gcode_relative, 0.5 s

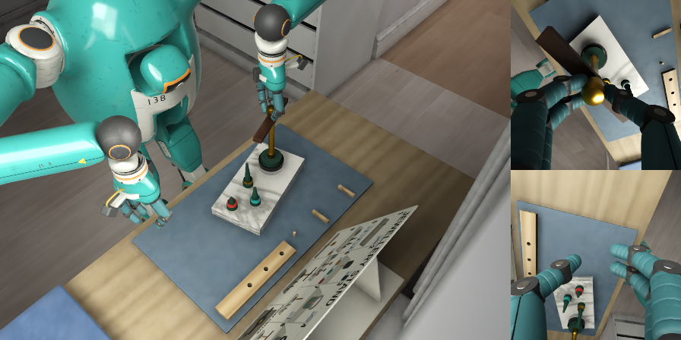R 403 -273 223, 0 0 -100, -96 -28 0, 32, tips 0 -25 145, 12 24 147, -12 24 146. L 393 109 244, 1 0 -100, 89 -46 1, 14, tips 0 16 144, 12 -16 146, -12 -15 146. Base. Camera 915 -479 980, -45 45 -77, 73 69 -2

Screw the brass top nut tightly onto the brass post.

T1 G91 G1 X0.0 Y0.0 Z0.0 A0.0 B0.0 C0.0 S32.5
T2 G91 G1 X-2.5 Y-2.3 Z-0.3 A-0.1 B-0.1 C-60.4 S0.5
T2 M100 (thumb) 0.0 -1.0 -0.1
T2 M100 (middle) 0.0 0.5 -1.3
